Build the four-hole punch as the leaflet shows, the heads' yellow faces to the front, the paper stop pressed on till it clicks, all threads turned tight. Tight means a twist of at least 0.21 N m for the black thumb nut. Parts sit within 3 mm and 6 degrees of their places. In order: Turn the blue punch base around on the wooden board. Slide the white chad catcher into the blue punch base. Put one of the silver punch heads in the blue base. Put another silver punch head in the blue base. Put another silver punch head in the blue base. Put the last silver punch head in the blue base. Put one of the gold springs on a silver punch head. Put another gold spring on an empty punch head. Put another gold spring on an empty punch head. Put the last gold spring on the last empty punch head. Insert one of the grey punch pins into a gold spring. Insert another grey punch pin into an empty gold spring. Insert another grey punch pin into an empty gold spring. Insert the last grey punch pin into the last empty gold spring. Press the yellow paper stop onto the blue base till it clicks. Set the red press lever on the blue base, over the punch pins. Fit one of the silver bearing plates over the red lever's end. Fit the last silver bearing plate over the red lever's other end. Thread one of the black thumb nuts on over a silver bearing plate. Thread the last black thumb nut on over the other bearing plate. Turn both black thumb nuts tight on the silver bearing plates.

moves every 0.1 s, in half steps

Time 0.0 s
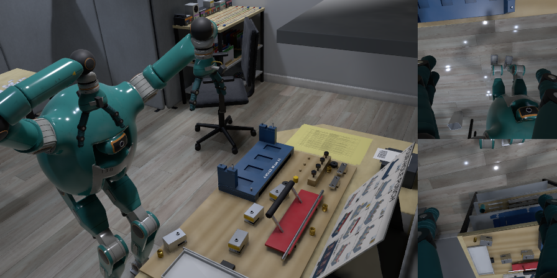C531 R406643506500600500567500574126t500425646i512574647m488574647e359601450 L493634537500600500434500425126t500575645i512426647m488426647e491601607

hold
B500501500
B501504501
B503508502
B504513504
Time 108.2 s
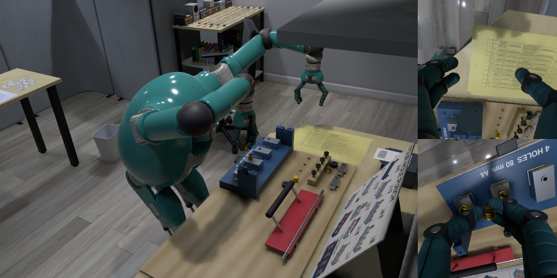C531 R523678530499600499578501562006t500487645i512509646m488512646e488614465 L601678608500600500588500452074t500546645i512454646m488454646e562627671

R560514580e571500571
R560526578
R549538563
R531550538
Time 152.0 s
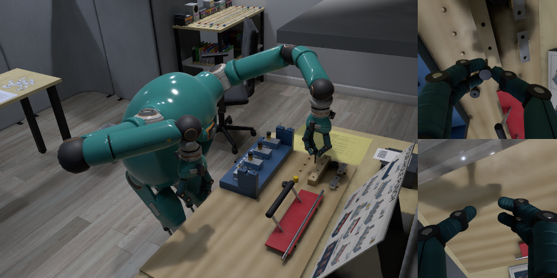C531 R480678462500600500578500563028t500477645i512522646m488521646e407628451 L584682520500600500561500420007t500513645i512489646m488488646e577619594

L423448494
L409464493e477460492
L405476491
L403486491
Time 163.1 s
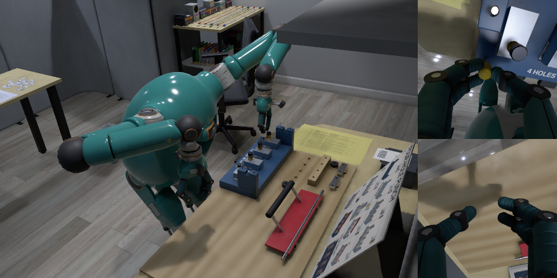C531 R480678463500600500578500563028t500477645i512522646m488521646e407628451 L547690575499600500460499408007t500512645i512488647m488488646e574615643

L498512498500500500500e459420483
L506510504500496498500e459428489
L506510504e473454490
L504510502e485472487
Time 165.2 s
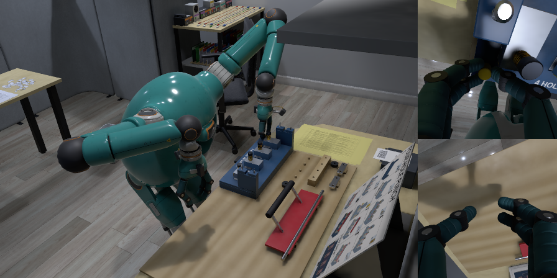C531 R480678462500600500578500563028t500477645i512522646m488521646e407628451 L548698575499600500462500408007t500512645i512488646m488488646e565597634

L500500500t500493498m500505499
Lt500492497m500506498
hold
Li500507498
hold
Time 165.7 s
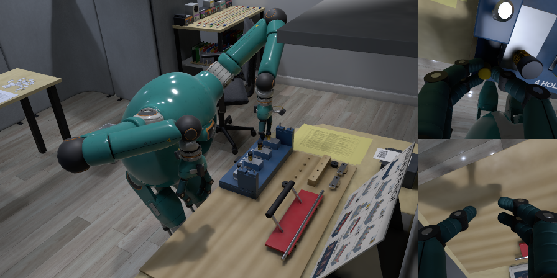C531 R480678462500600500578500563028t500477645i512522646m488521646e407628451 L548698575499600500462500408007t500512645i512488647m488488646e565597634

hold
Li500507497
Lt500484492i500513494m500512495
L500504500t500474485i500521489m500520490
L500508500t500470481i500525487m500524488e497494490
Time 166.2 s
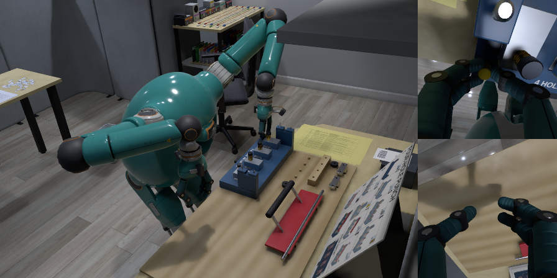C531 R480678462500600500578500563028t500477645i512522646m488521646e407628451 L548698575499600500462500408005t500511645i512489646m488488646e565597634

L502508500e495490486
L502510500
L502512500
L502512500
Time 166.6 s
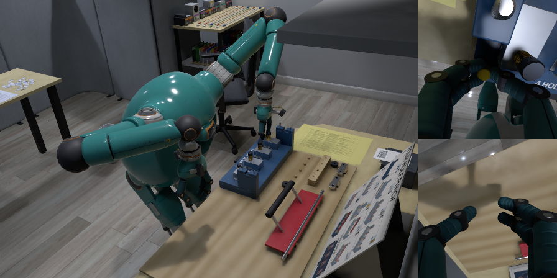C531 R480678463500600500578500563028t500477645i512522646m488521646e407628451 L547699575499600500462500408004t500510644i512489646m488488645e565596633

hold
L502512500
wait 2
L502508500
L502504500
L502502500
L502498500e505510508
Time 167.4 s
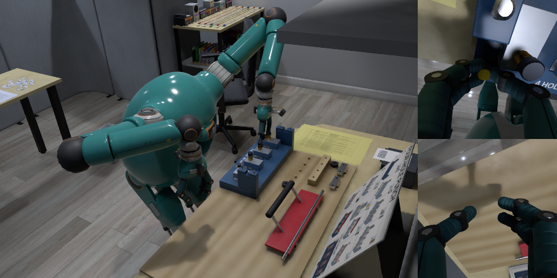C531 R480678462500600500578500563028t500477645i512522646m488521646e407628451 L547698575499600500462500408004t500510644i512489646m488489645e565596633

Le507510508
hold
hold
hold
R518496495500484500500t500496500i500505500m500505500 Lt500478488i500518492m500518492
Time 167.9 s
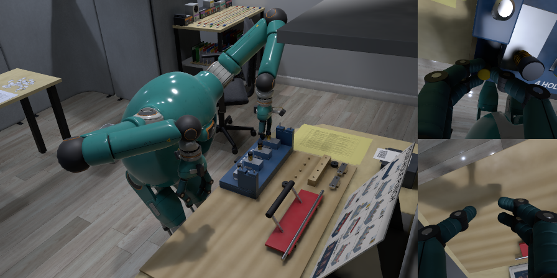C531 R480678462500600500578500563028t500477645i512522646m488521646e407628451 L547698575499600500462500408004t500510644i512489646m488489645e566597634

R537492487500468500500t500487500i500513500m500514500 L502500500t500492497i500507498m500506498
R559496478500450500500t500479500i500521500m500521500 Lt500501500i500499500m500499500
R572500471500434500500t500474500i500526500m500526500 Lt500502500i500498500m500498500
R580502468500428500500t500479500i500522500m500522500 Lt500503500i500497500m500497500
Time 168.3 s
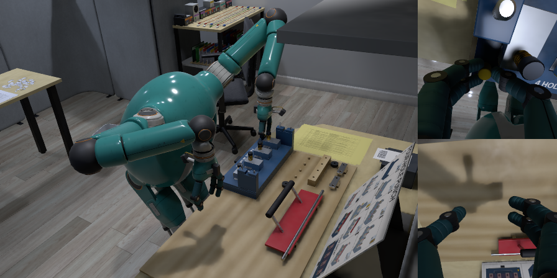C531 R491677458500600500551500586064t500458646i512540647m488540647e418627446 L548698575499600500462500408009t500513645i512487646m488487646e566597634

R580502470500426500500 L502496500t500503500i500496500m500496500
R582502470500426500500 L502472500t500514500i500486500m500486500e498510524
R580500470500426500500 L500444498t500521500i500478500m500475500e501520544
R578500470500426500500t500499500 L500420496t500527500i500473500m500472500e503526548
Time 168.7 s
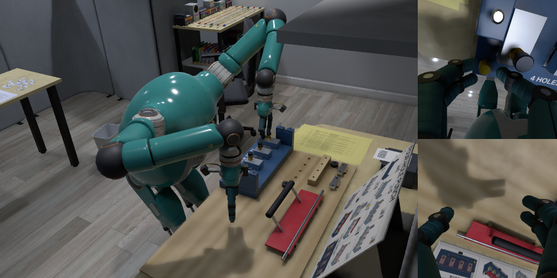C531 R509677451499600501500499600091t500446646i512553646m488553647e436629443 L548692575499600500462500408031t500524645i512477646m488475646e566599639

R580500470500426498500 L505412488502496500500t500528500i500472500m500472500e506522534
R580506470500428498500e576506502 L513424463502482500500t500523500i500478500m500480500e511510491
R580510468500426500500e577506506 L521440434502468500500e518502451
R580518468500426498500 L528464412502460500500e526502420
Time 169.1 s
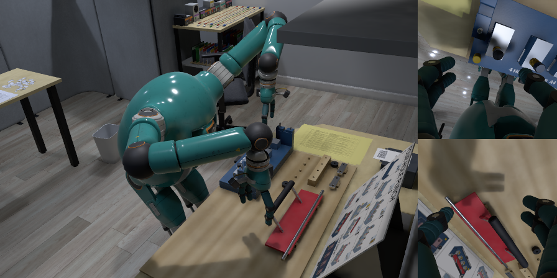C531 R526678445499600501448499586091t500445646i512553646m488554647e452631443 L550676567499600500473500404087t500553645i512449647m488448647e568601638

R576532470500428498500 L531482400500456500500e529512406
R559554478500444498500 L532492393500454498500e529520402
R537574485500464500500 L532498393500452500500
R518574493498482500500 L531502396498452500500
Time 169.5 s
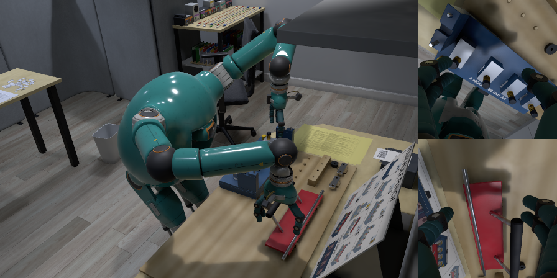C531 R539689440499600501418499558091t500445646i512553646m488554647e465636444 L557673545499600501507501400091t500555645i512447646m488446647e573604617

R504564498 L531502396498452498500
R498538500 L531500396500454498500
L533500395500454498500
L533500395498452498500
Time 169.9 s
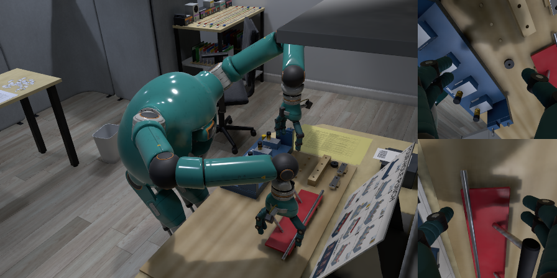C531 R539697440499600500417499555091t500445646i512553646m488554647e465640444 L563673523499600501541502409092t500555645i512447646m488446647e570605596

L533502395498452498500
L533510397500454498500
L533518397500454498500
L531532403498456498500
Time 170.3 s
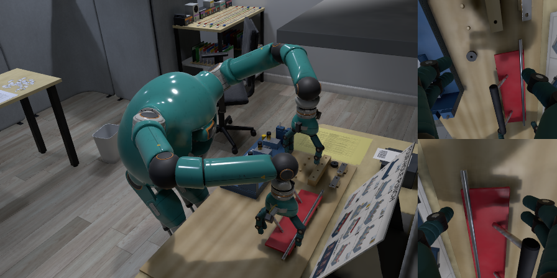C531 R539697440499600500417500555091t500445646i512553646m488554647e465640444 L570675501499600501570502428092t500555645i512447646m488446647e563612575

L528548414498462498500
L518572443498474498500
L510586469498486498500
L505580490e503534486
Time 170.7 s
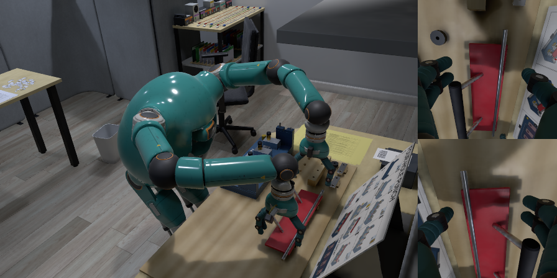C531 R539697440499600500417500555091t500445646i512553646m488554647e465640444 L573690488499600501583501444092t500555645i512447646m488446647e558626560

L502564498
L500536500
hold
L500500500
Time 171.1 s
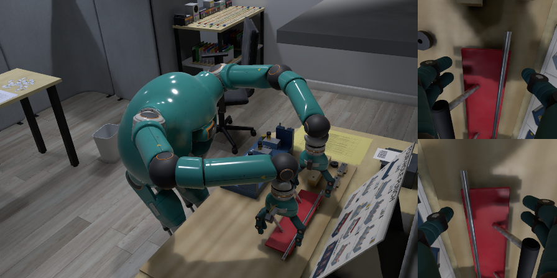C531 R539697440500600500417500555091t500445646i512553646m488554647e465640444 L574699488499600500583501445092t500555645i512447646m488446647e558629560

hold
R500504500 L500502500
R502520500 L498518500
R502538498 L496536500
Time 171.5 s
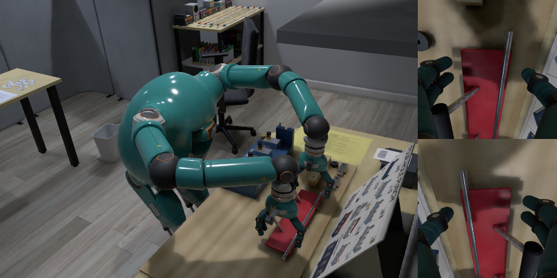C531 R540700440500600500417500555091t500445646i512553646m488554647e465641444 L573701488499600500583500444092t500555645i512447646m488446647e559629560

R502542498 L498542500
R500532500 L500534500
R500518500 L500518500
hold
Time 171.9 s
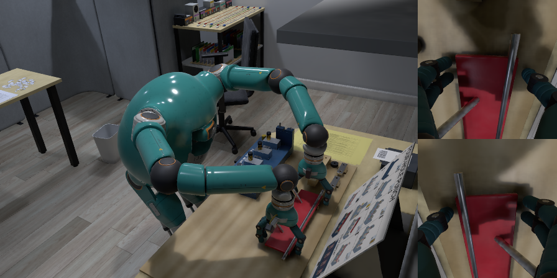C531 R540706439500600500417500555091t500445646i512553646m488554647e465644443 L573707488500600500583500445092t500555645i512447646m488446647e559633559

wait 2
Rt500509500i500491500m500491500 Lt500490500i500509500m500509500
Rt500512500i500488500m500488500 Lt500486500i500512500m500512500
Ri500488500m500488500 Li500512500m500512500
Rt500507500i500495500m500495500 Li500505500m500505500
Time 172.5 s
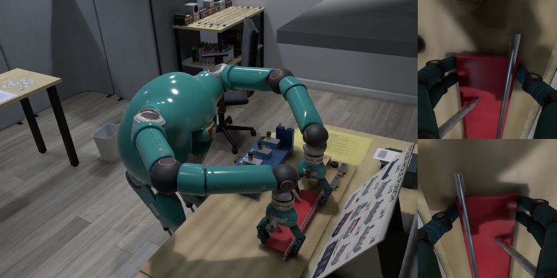C531 R540706439499600500417500555074t500454646i512545646m488545647e465644443 L573707488499600500583501444073t500545645i512455647m488455647e559633559

Rt500497500i500497500 L500500500t500504500
Rt500507500i500490500m500491500 Lt500493500i500510500m500510500
Rt500517498i500483498m500483498 Lt500483498i500517498m500517498
R500500500t500523497i500482498m500482498 Lt500478497i500518498m500518498
R500486500t500526496i500479497m500479497 L500486500t500474496i500521497m500521497
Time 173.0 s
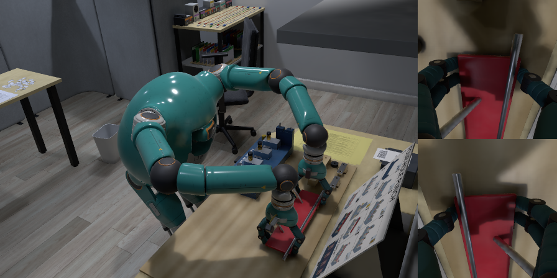C531 R540706439500600500417500555071t500454646i512542647m488542647e465644443 L573707488500600500583500444070t500546645i512458646m488458647e559633559

R500462500t500526495 L500462502t500473495i500521497
R498434504i500479497e494468502 L500434504
R495416510e494460504 L499416510
R493414519e494462504 L495414518
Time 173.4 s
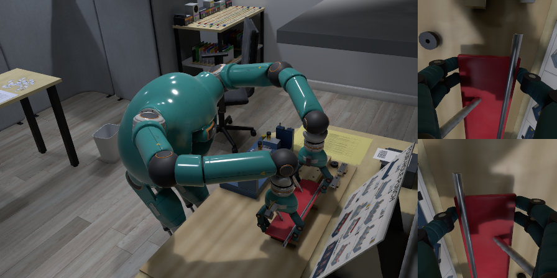C531 R539692441500600500417500556070t500454645i512541647m488541647e465639444 L573693489500600500583500444070t500545645i512458647m488458647e559627561

R494414525 L496412526
R491426537 L493426539t500475496
R488430549500500500500 L490430551500498500500
R484438559 L487438563
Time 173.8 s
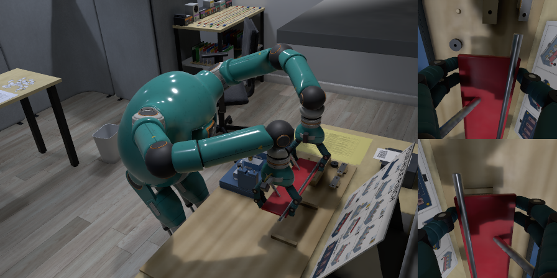C531 R537676449500600500417500556070t500454645i512541647m488541647e464632445 L571678497500600499583500445070t500545645i512458647m488458647e561614570

R481450568 L483448571
R481460574e490478505 L483460575
R480470578e494478506 L482470582e514460579
R480480582e498484506 L480480586e512462581
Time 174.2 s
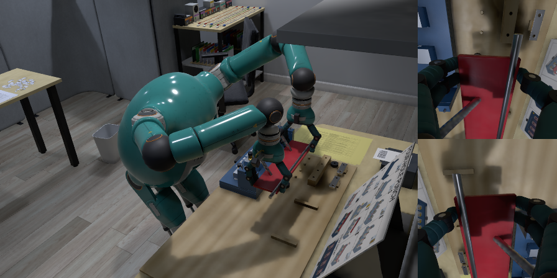C531 R533669465500600500417500555070t500454645i512541647m488541647e462628446 L567670513500600499583499445070t500545645i512458647m488458647e565604586

R480484582e502484506 L480486586
R480494584 L480494588
R480498584 L480498588e524502582
R480498584 L480498588e528514584
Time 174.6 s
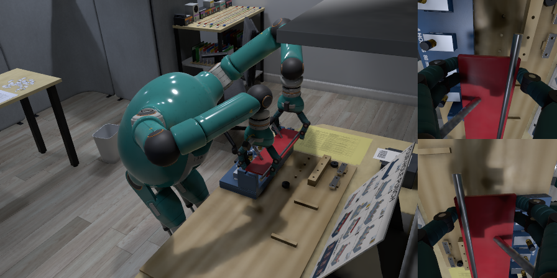C531 R528668483500600499417500555070t500454645i512541647m488541647e464625447 L563669531500600499583499445070t500545645i512458647m488458647e568600604

R480500584 L480502588e526520580
R480504586502500500500 L478506588e516514581
R480510584 L478510586e516522579
R480520582 L480518582500500500500e513528573
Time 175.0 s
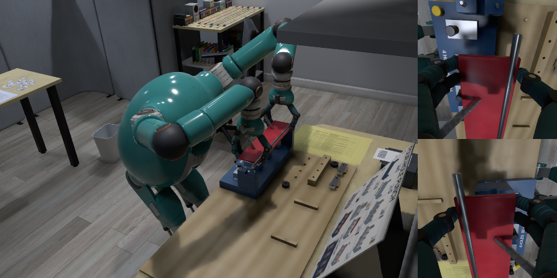C531 R524670501500600500417500555070t500454645i512541647m488541647e469622450 L558670549500600499584499445070t500545645i512458647m488458647e573604621

R482530578500500500500 L482532578
R485542563 L485542563
R491550539 L491548539
R495542518 L495538518
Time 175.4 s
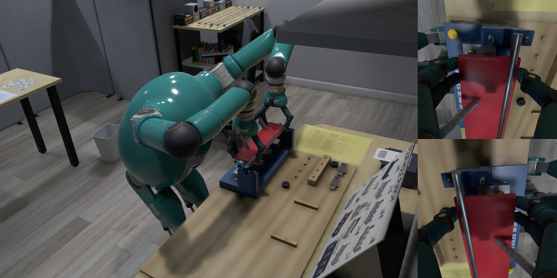C531 R521679512500600499416500555070t500454645i512542647m488541647e476624453 L556680561501600499584499445070t500545645i512458647m488458647e574609632

L498518506
hold
hold
R500500500 L498498500
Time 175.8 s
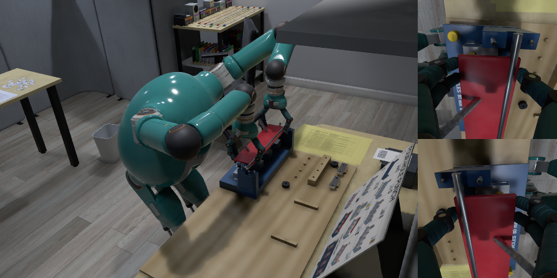C531 R521680513500600500416500555070t500454645i512541647m488541647e477625453 L556681561501600499584499445070t500545645i512458647m488458647e575610633

R498504500 L498502500
R498508500502500500500 L496504502502498500500
R498508502 L496506502
R498508502502500498500 L496506502
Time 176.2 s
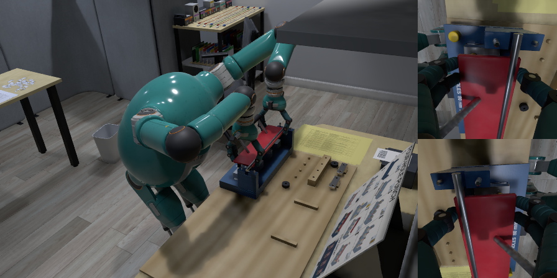C531 R521682513500600500416500555070t500454645i512541647m488541647e477626452 L555683561501600500584499446070t500545645i512458647m488458647e575610632

R498508502 L498508502
R500508500 L500508500
R500510500 L500508500
R500510500 L498508500
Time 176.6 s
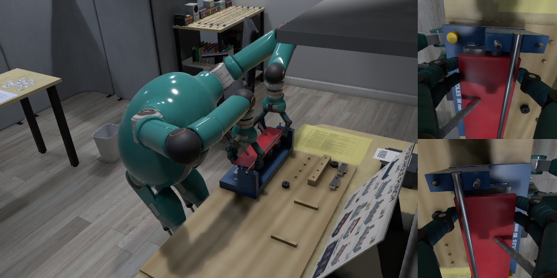C531 R521685513500600501416500555070t500454645i512541647m488541647e477627452 L555685561501600500584499446070t500545645i512458647m488458647e576611632

R500508500 L498508500
R500506500 L498508500
hold
R500502500
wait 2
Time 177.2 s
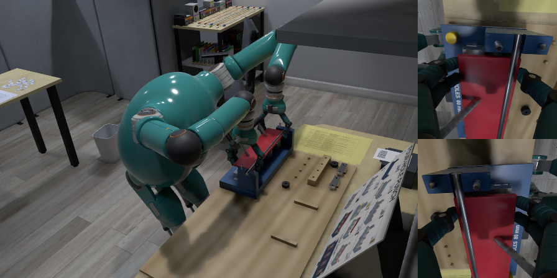C531 R521686513500600501416500555070t500455645i512542646m488542647e477628451 L555686561501600500584499446070t500545645i512458646m488458647e576612631

R498506500t500519498i500484498m500484498 L500504502t500481498i500516498m500516498
Rt500507500i500495500m500495500 Lt500493500i500505500m500505500
Rt500499500i500501500m500501500 Lt500501500i500499500m500499500
R500506500t500498500i500502500m500502500 L500504500t500502500i500498500m500498500
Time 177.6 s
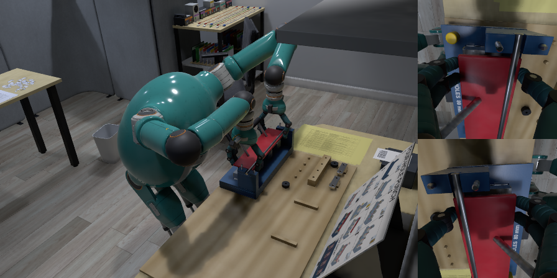C531 R521686513501600501416500555073t500453645i512543646m488543647e477628451 L555686561501600500584499446073t500547645i512457647m488457647e576612631

Rt500497500i500503500m500503500 Lt500503500i500496500m500496500
R500498500t500497500i500504500m500504500e500492504 L500498500t500503500i500496500m500496500
R500470500t500492500i500510500m500510500e494478504 L500470500t500508500i500491500m500491500
R498444496t500495500e488470505 L500440500t500505500
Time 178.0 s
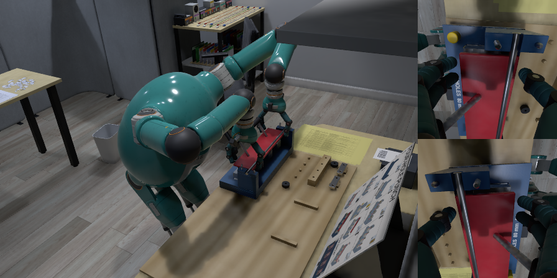C531 R521682513501600501416500555085t500447645i512549647m488549647e477627452 L555682561501600500584499446084t500553645i512451647m488451647e576611632

R484438479i500506500m500506500e468472494 L502418498500502500500
R471448456 L507410491500506500500
R455468429 L526420468500524500500e499492480
R444488416 L544442445502544500500
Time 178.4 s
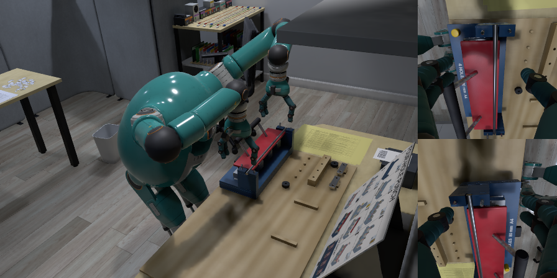C531 R513673502501600501416500555090t500446645i512552647m488553647e465623448 L559665557500600499577499436089t500554645i512447647m488447647e573607632

R448500424498500502500 L559466428502560500500
R462502441 L566482417500568498500
R480502469 L572494415500570498500
L572500415500572500500e504510419
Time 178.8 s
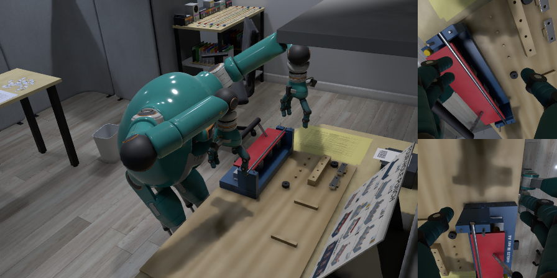C531 R506674492500600500416500555090t500446645i512553647m488553647e449625444 L573661540500600500537500407089t500554645i512447647m488447647e576610616

R502500498 L570502415500572500500e498510418
L570504415498570498500e498520414
R500502500 L572512415498570498500e495530410
L570520415500570498500
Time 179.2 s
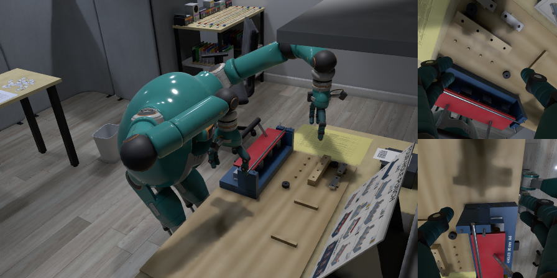C531 R507674491500600500416500555090t500446645i512552647m488553647e449625444 L588663522499600500486500401089t500554645i512447647m488447647e575614597

L566534419500568498500
L561550425498562498500
L548574442498548498500
L533592459500532496500
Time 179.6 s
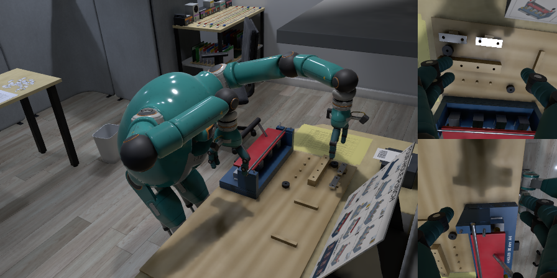C531 R507674491500600500416500555090t500446645i512553647m488553647e450625444 L599676508499600500448500414089t500554645i512447647m488447647e572625578

L518604479500518496500
L507604491
L502588500
L500566500498500500500
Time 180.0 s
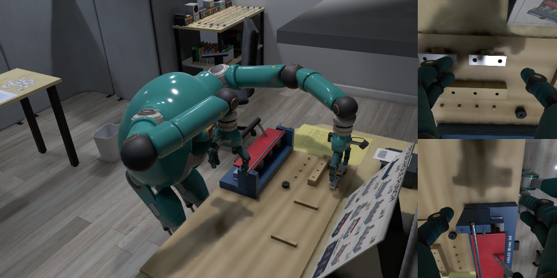C531 R507674492500600500416500555090t500446645i512552647m488553647e450625444 L600696506500600501444500417089t500554645i512447647m488447647e573636576

L500536500
L500512500
hold
L500500500
Lt500492500i500504500m500504500
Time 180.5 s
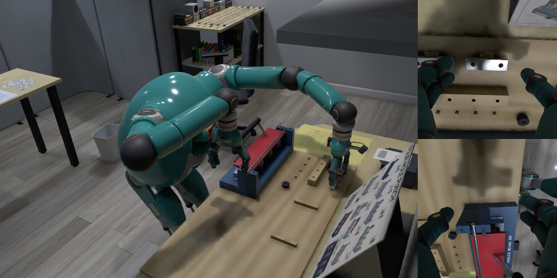C531 R507674492500600500416500555090t500446645i512552647m488553647e449625444 L600699506500600500444500417089t500554645i512447647m488447647e574638576

Lt500491500i500505500m500505500
Lt500493500i500505500m500505500
Lt500498500i500505500m500505500
Lt500501500i500505500m500505500
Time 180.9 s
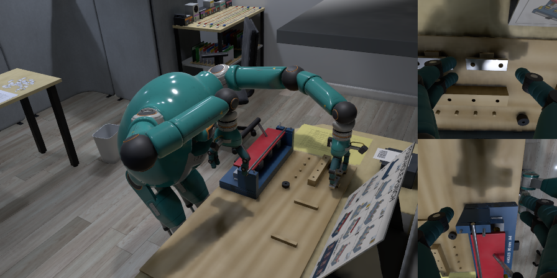C531 R507674492500600500416500555090t500446645i512552647m488553647e449625444 L600699506500600500444500417076t500547645i512453646m488453647e574638576

hold
Lt500499500
Li500503500m500502500
Lt500491500i500508500m500508500
Lt500499500i500502500m500502500
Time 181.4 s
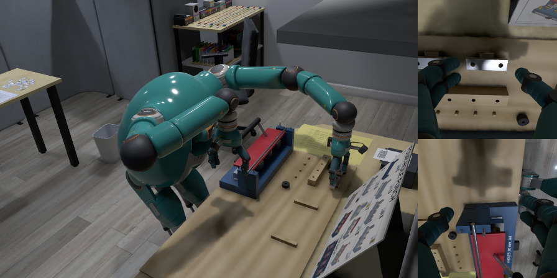C531 R507674492500600500416500555090t500446645i512552647m488553647e449625444 L600699506500600500444500417070t500545645i512458646m488457647e574638576

L500504500i500498500m500499500
L498520502t500503500
L498538504
L500542504
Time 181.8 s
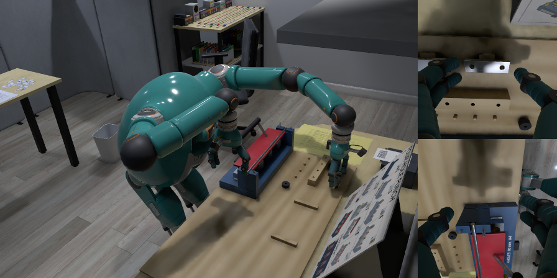C531 R507674492500600500416500555090t500446645i512553647m488553647e449625444 L600703507500600500444500417071t500545645i512457647m488457647e575640577

L500534500
L500520500
hold
L500500500
hold
